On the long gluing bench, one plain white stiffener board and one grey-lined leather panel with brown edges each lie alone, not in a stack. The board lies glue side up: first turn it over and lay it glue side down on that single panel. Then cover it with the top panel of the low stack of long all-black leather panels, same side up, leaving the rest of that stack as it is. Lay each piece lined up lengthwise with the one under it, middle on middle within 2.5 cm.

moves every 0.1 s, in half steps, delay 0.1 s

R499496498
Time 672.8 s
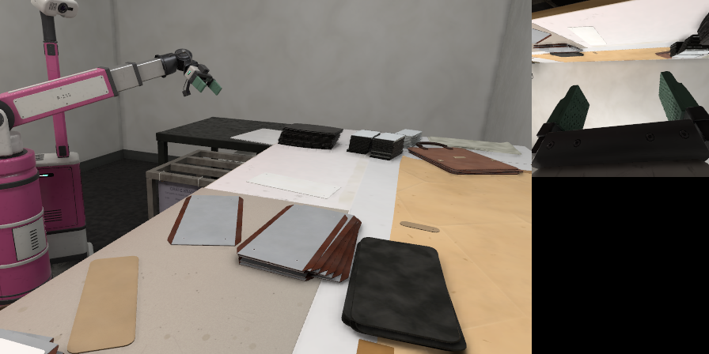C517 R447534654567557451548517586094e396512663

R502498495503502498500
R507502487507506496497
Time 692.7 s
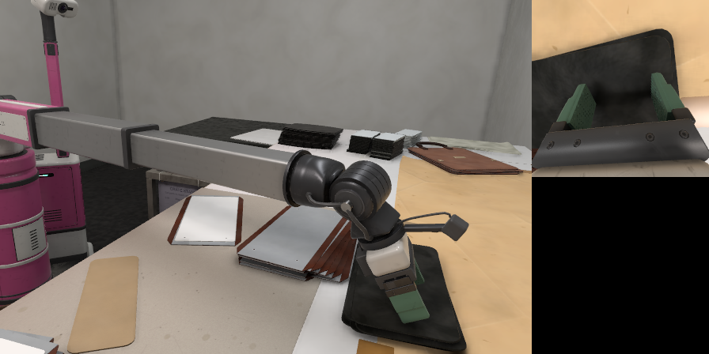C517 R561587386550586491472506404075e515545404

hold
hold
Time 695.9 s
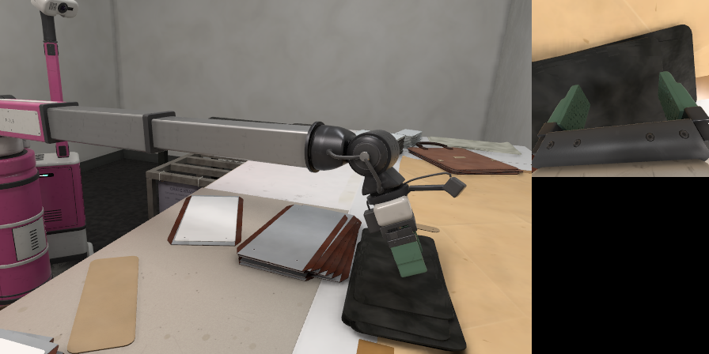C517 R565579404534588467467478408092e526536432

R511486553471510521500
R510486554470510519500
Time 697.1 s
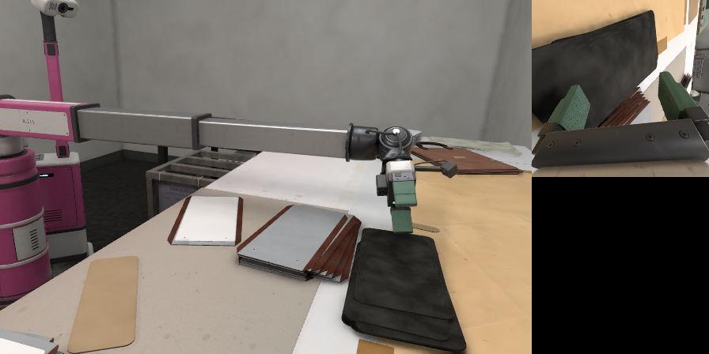C517 R573574438490554417478417449092e553547486

R512494555470508519500
R513496557470510519500
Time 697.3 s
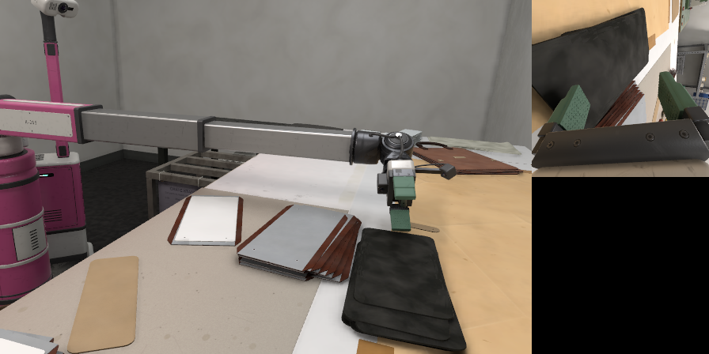C517 R574574445484544412483411459092e557551493

R511500553471510518500
R510512551476508518500
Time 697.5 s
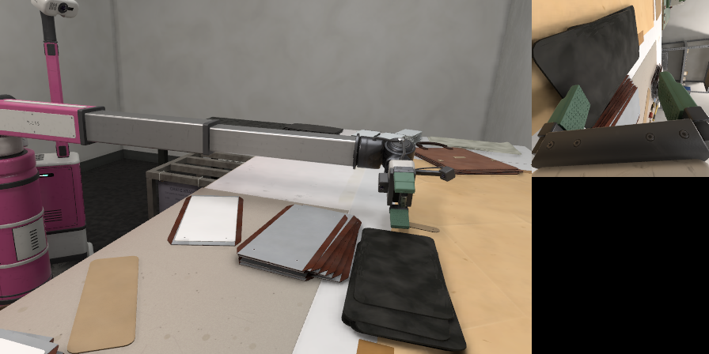C517 R576574450478533408488406469092e561556500

R507518542478506514500
R506518527485504511500
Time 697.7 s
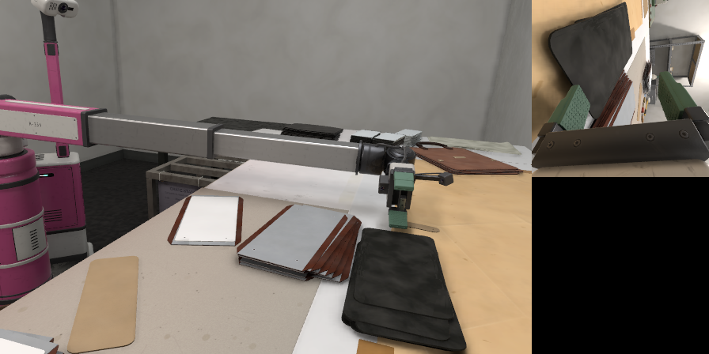C517 R576576455475524406492403477092e564562505

R503514514
R499506503
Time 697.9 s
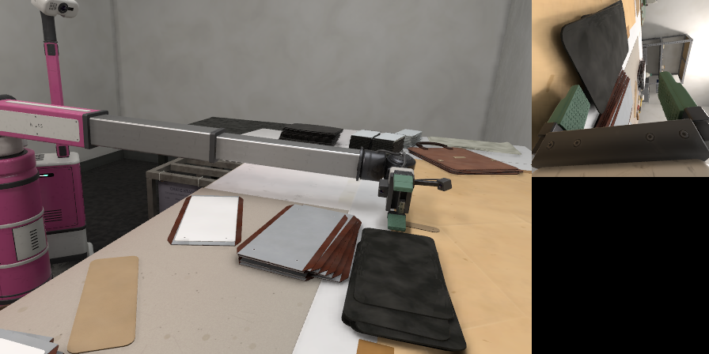C517 R577578457473521406494402480092e565565507

R497500499500500500500
hold
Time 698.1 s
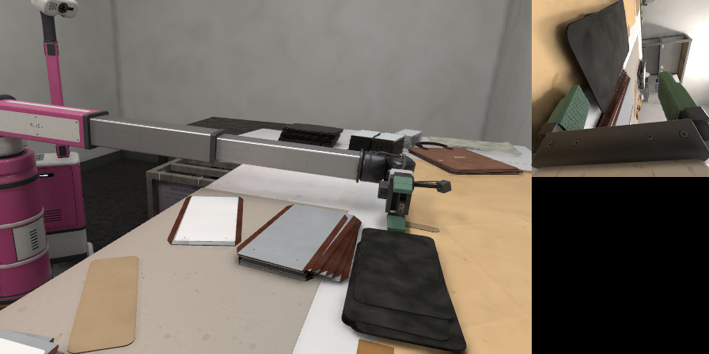C517 R577579457473521406494402480092e565566507

hold
R499496498
hold
R501500497
R501504493
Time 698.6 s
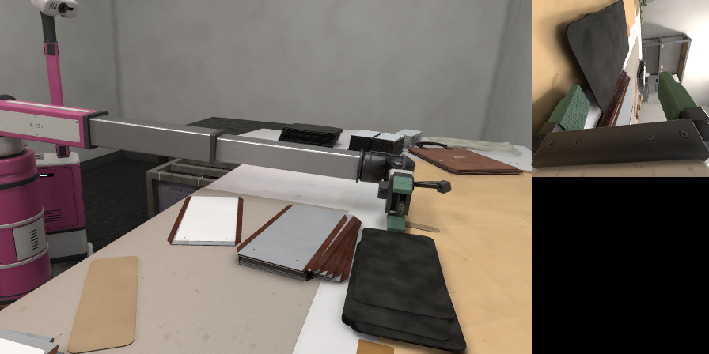C517 R577579457473521406495402480092e565566507

R499506487
R496506477500502500500
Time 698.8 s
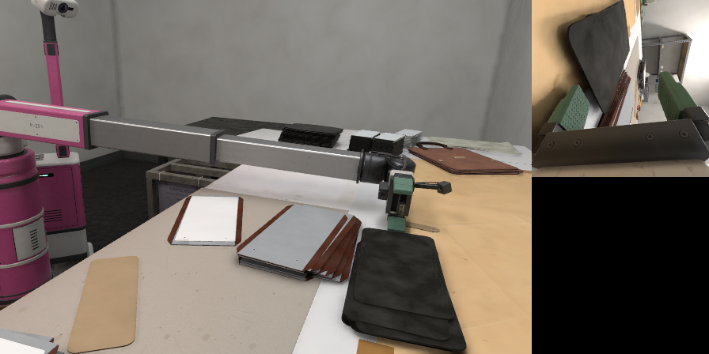C517 R577580456473521406495402480092e565567506

R494504469
R492500465
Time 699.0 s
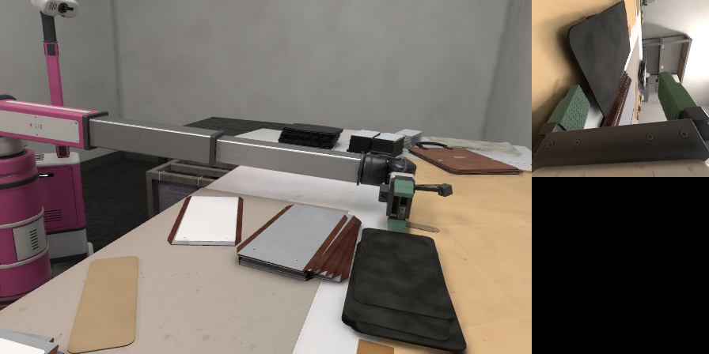C517 R577581453472521406494402480092e565568503

R490496469
R489496472
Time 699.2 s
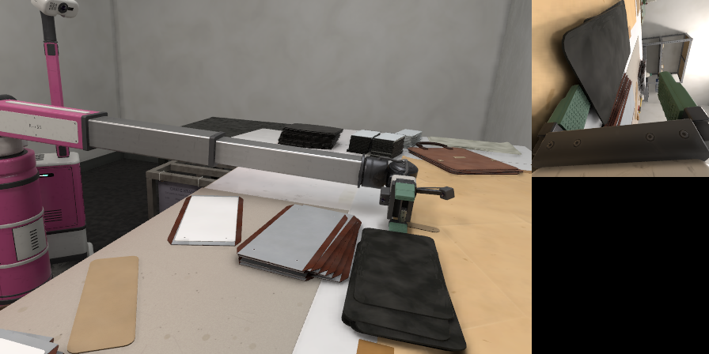C517 R576581450472521406494402480092e565568500

R492496482
R497498490
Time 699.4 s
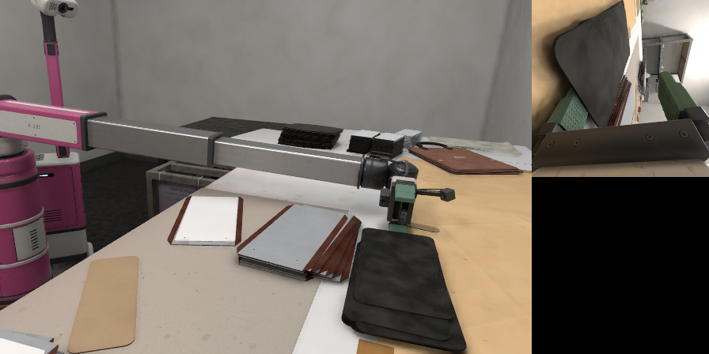C517 R575581447472521406494402480092e564568498

hold
R499496498500500500477
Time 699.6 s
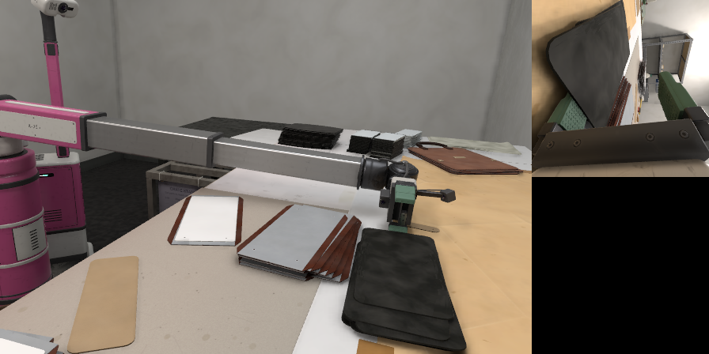C517 R575581447472521406494402480092e564568498

hold
hold
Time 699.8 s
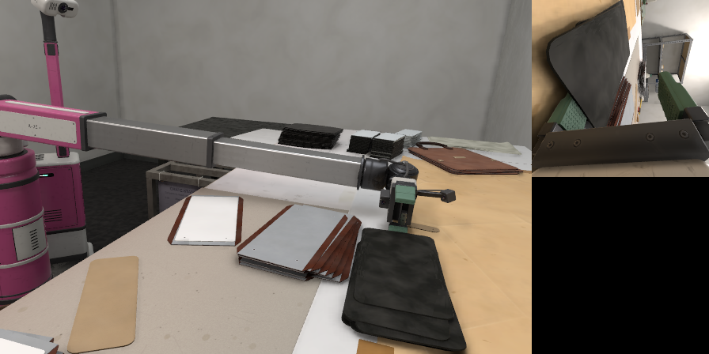C517 R575581447472521406495402480085e564568498

hold
R500496500500500500472
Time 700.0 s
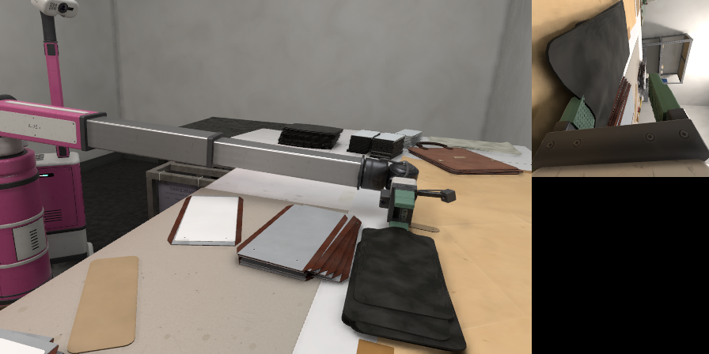C517 R575581447472521406495402480069e564568498

R500494500
hold
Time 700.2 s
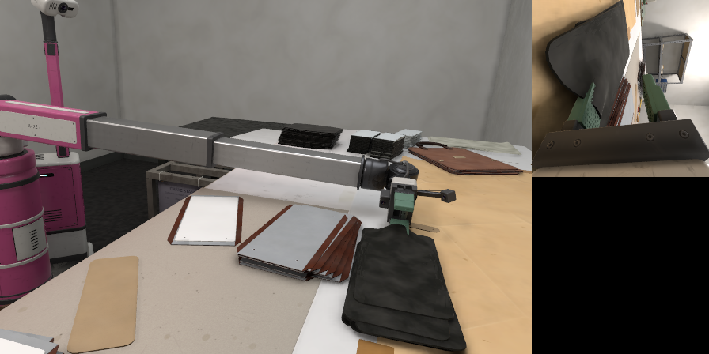C517 R575581447472521406495402480041e564568498

R497496499
R497496499500500500473
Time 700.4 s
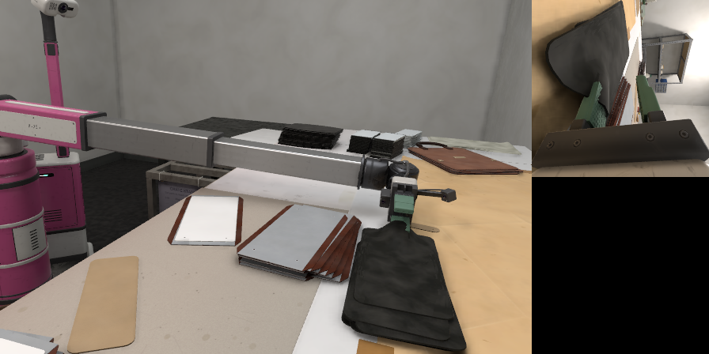C517 R575580447472521406495402480041e564567498

hold
hold
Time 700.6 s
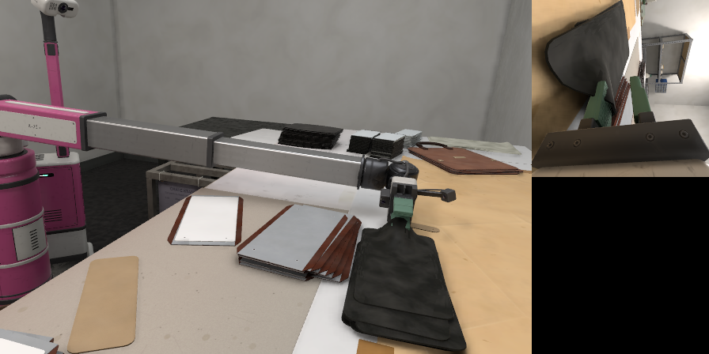C517 R575580447472521406495402480014e564567498

hold
R499496498500500500486
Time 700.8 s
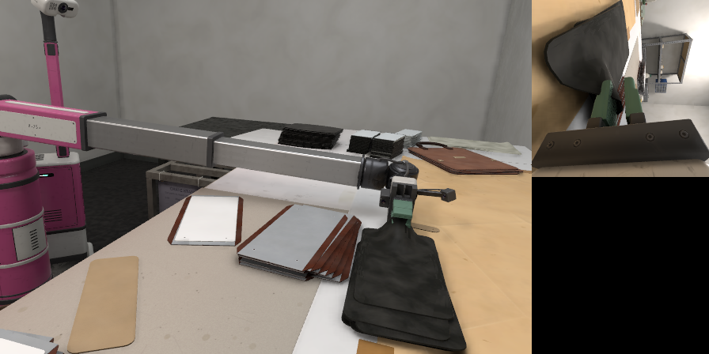C517 R575580447472521406495402480014e564567498

hold
hold
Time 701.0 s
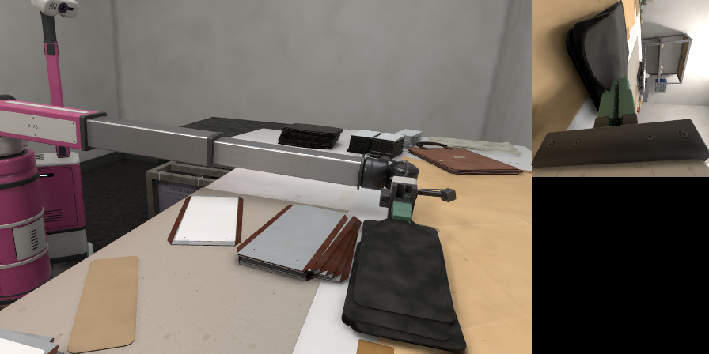C517 R575580447472521406495402480003e564567498

hold
hold
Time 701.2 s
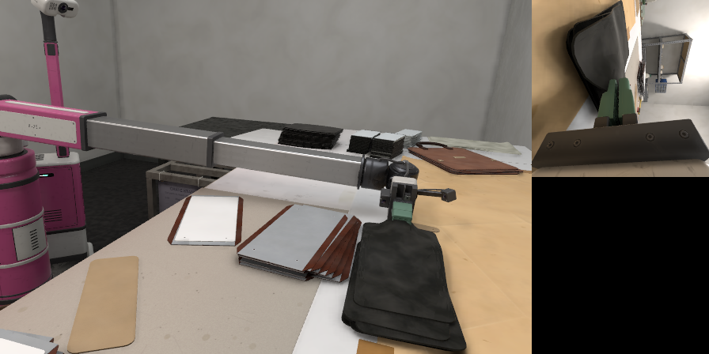C517 R575580447472521406495402480003e564567498

hold
R497486499
R497474499
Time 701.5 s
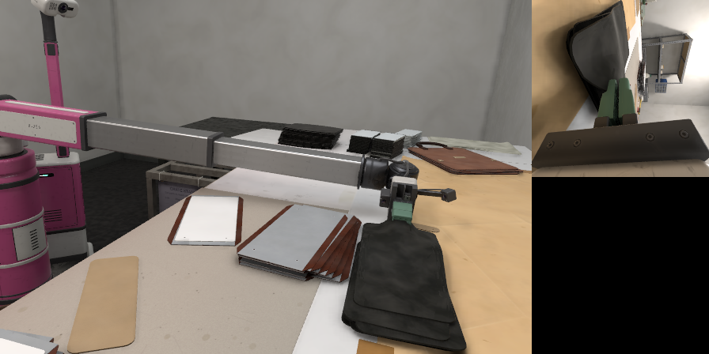C517 R575580447472521406495402480003e564567498

R497456495
R497442490
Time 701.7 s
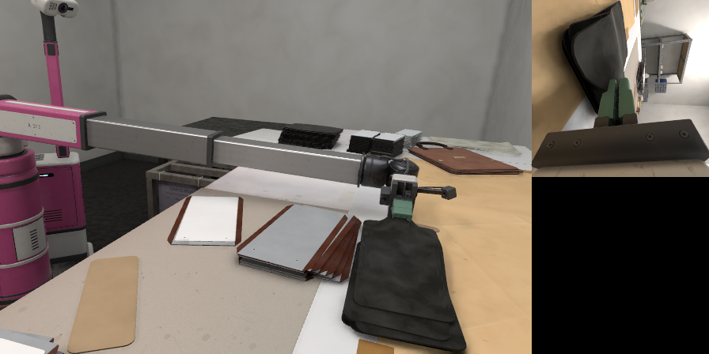C517 R575577447472521406495402480003e564563498

R494426481
R490414474
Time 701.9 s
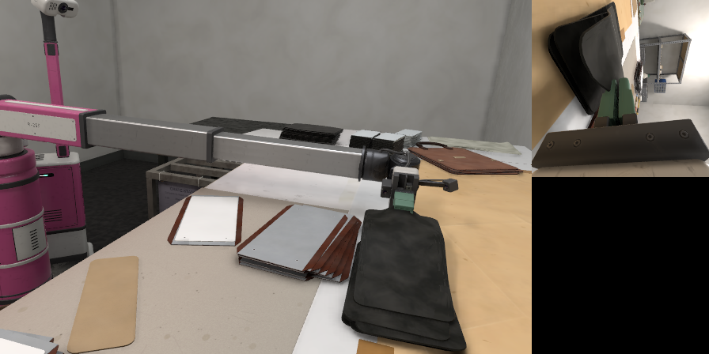C517 R575571446472521406495402480003e563557496

R486406458
R482408448
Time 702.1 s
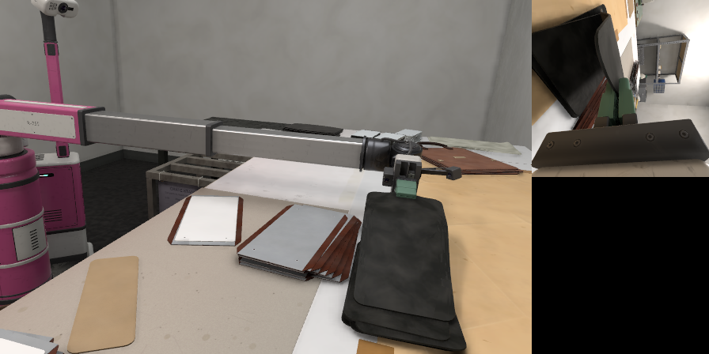C517 R574562442472521406495402480003e562548493

R479412434
R477420430
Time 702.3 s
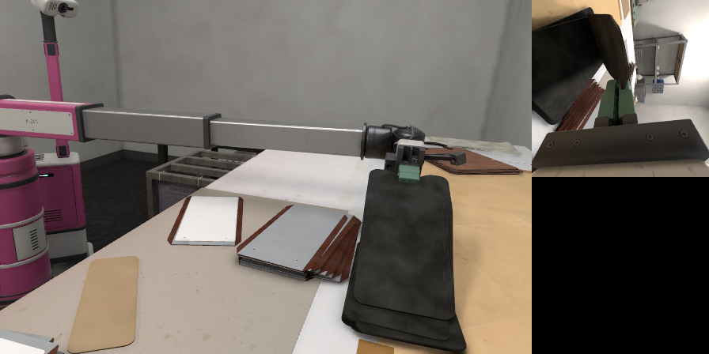C517 R572553437472521406495402480003e560540487

R477422435
R478422448
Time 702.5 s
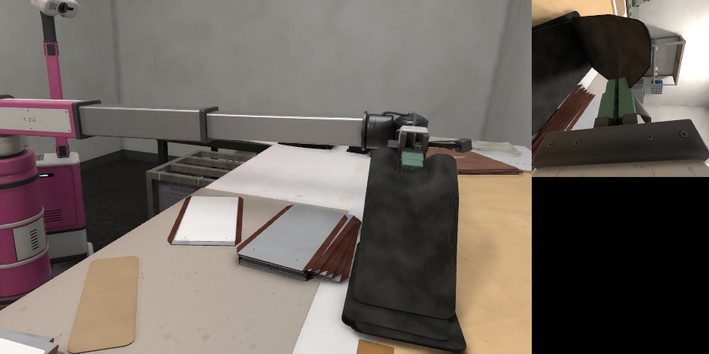C517 R570545429472521406495402480003e558533480

R468428472499498498500
R458438498499496498500
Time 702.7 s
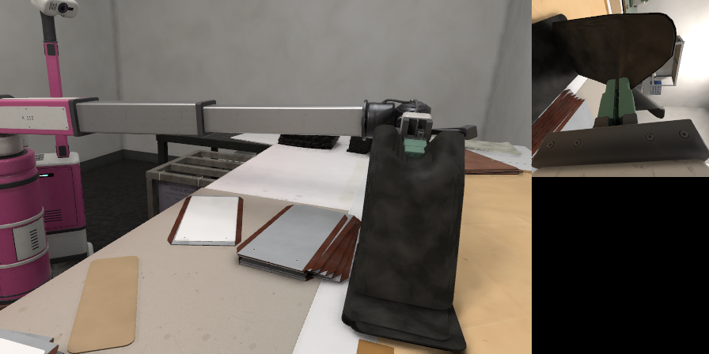C517 R568537424472521406495402480003e556526477

R438458523498494501500
R420476538498492501500
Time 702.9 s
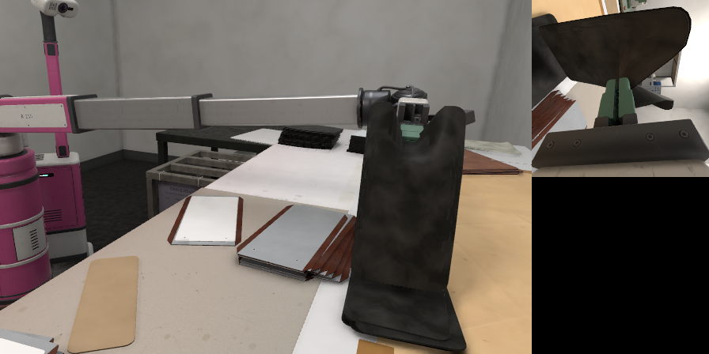C517 R563532425474521406494402479003e549522479

R408488549498490501500
R403496552500490500500
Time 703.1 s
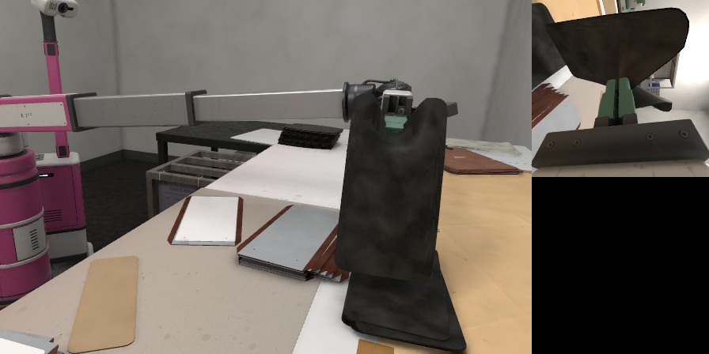C517 R554530429477521405495402480003e538521484

R400500554500492500500
R400500554500492500500
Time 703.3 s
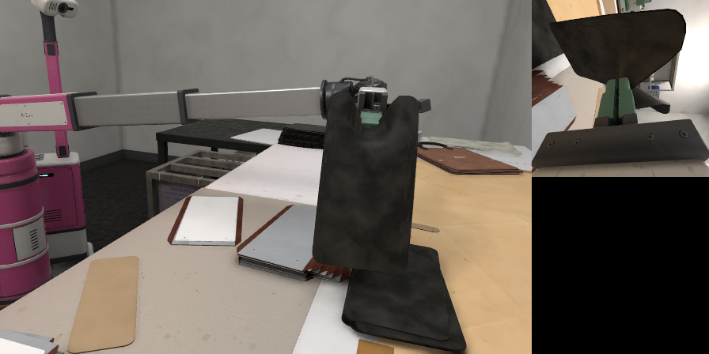C517 R544530435481521404496402480003e526522490

R400500554500490500500
R400500554500490500500
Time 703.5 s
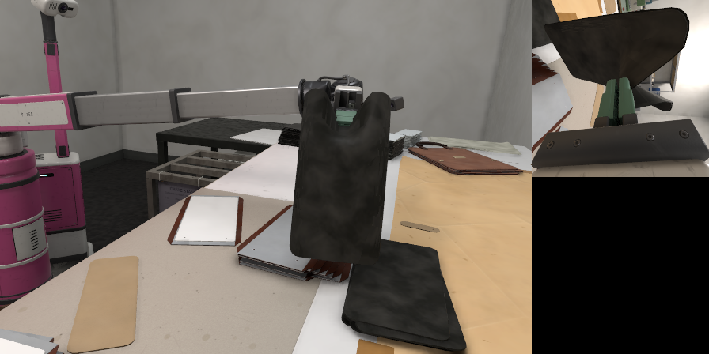C517 R534530441484521404497402479003e515522496

R399500552500490500500
R400498551500492500500
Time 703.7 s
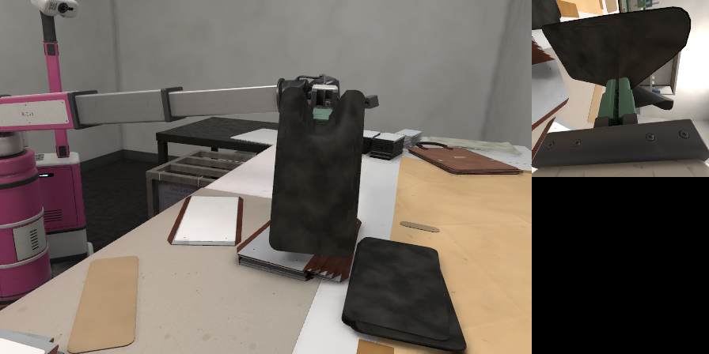C517 R524531446487521403498402479003e502522502

R401498553500492500500
R400500554498490501500
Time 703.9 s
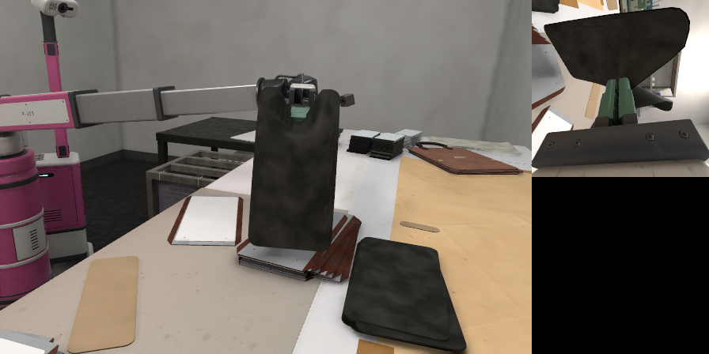C517 R513531452491521403498402479003e491523507

R400500554498490501500
R401500553500490500500
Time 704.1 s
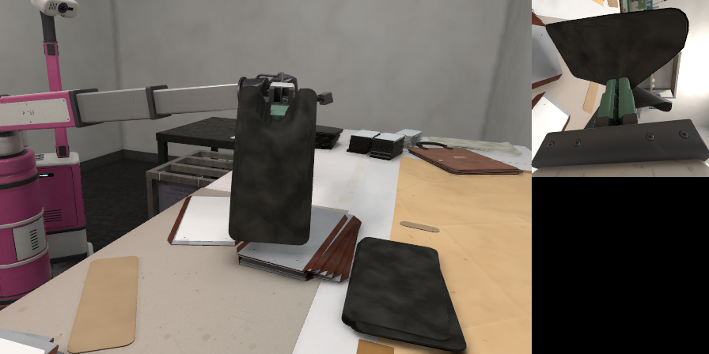C517 R503531457494521402500402479003e479523513

R407502550499492498500
R412508547499492498500
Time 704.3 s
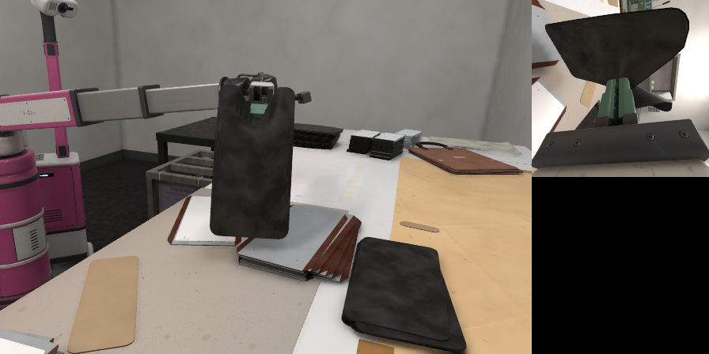C517 R493531463498521402500402479003e467524518

R420514542500494500500
R428520536500494500500
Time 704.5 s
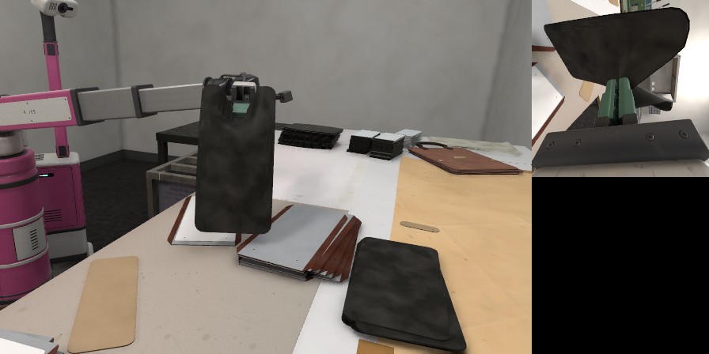C517 R484533468501521402500402479003e457526523

R442522528500496500500
R455522523500496500500
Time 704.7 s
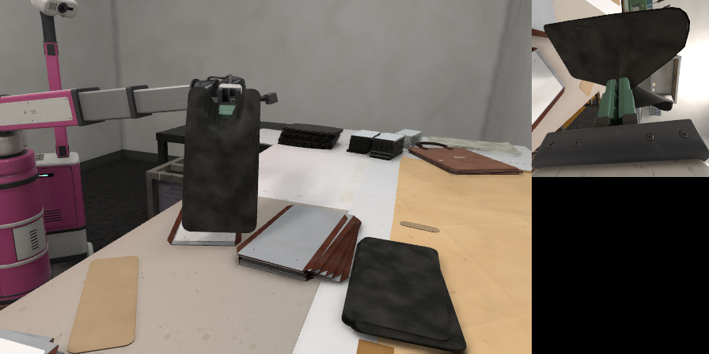C517 R477535472503521402501402479003e450528526

R470516517
R480510509
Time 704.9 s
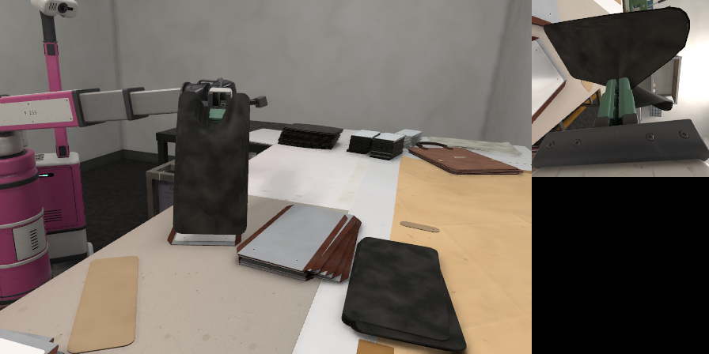C517 R473538474504521402501402479003e446530528

R490502503
hold
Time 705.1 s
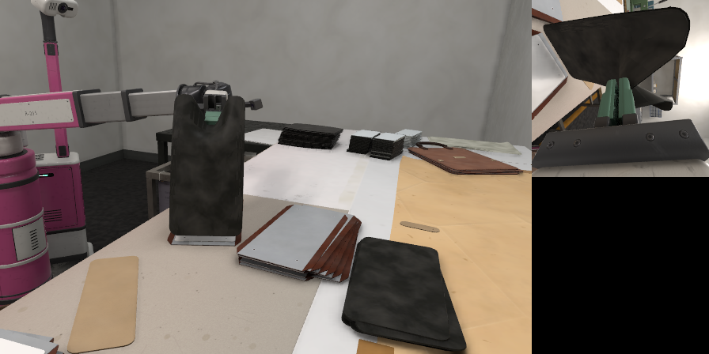C517 R472539475504521402501402479003e445531528

hold
hold
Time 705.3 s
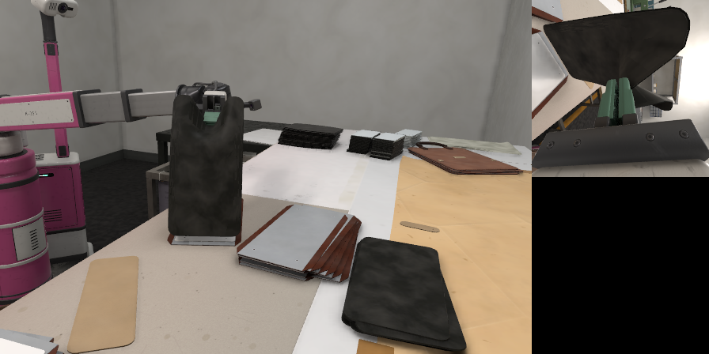C517 R472538475504521402501402479003e445531528

R497502490
R497506483
R496514489
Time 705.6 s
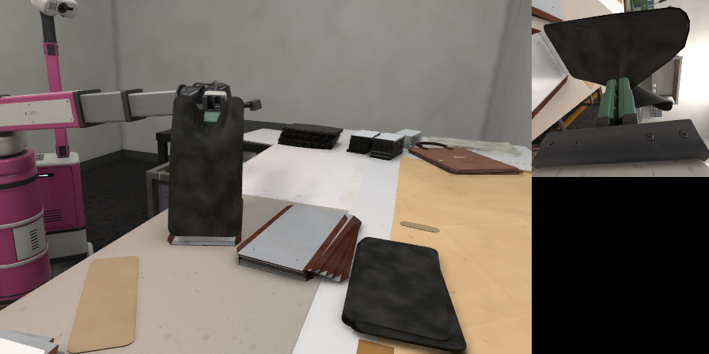C517 R472539474504521402501402479003e445531527

R496520505
R496526530
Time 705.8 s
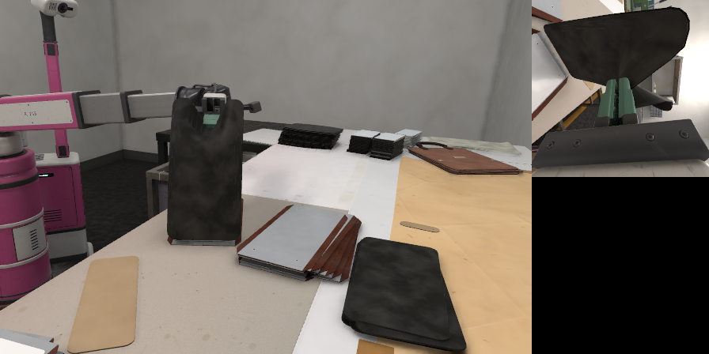C517 R471541473504521402501402479003e445533527

R496530550
R495538565
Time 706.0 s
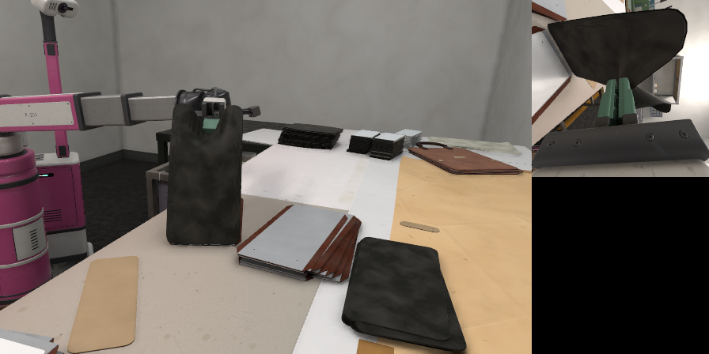C517 R471544477504521402501402479003e445536532

R494546567
R497554568
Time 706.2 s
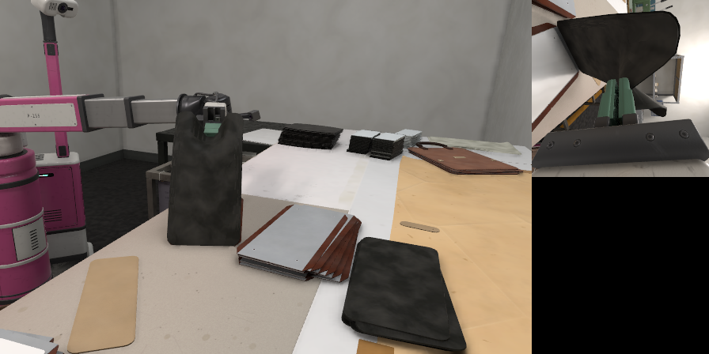C517 R471549484504520402501402480003e444541538

R497560564
R496564555
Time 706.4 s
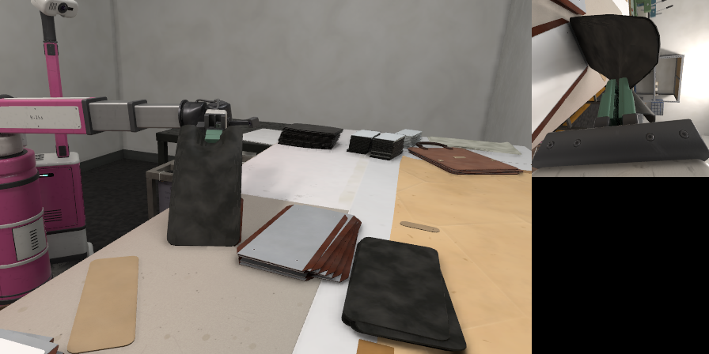C517 R471555491504520402501402480003e444546544

R496564546
R498562538
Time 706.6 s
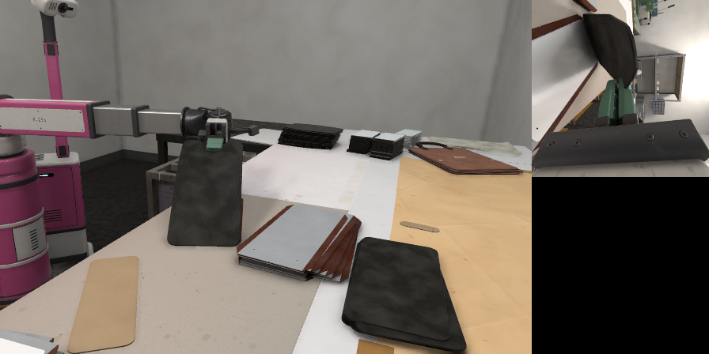C517 R470562497504520402501402480003e443552549

R499558531
R499552523
